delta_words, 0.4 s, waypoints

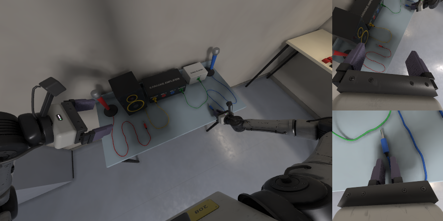R 362 722 337, -31 63 71, 92 1 39, 16. L -202 301 127, 53 67 52, 66 6 -75, 94. Camera 744, 0 90 44, 100 0 0

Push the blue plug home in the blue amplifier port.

R right 4 up 9 away 1 tipaway 0 open 1 L right 2 tipaway 0
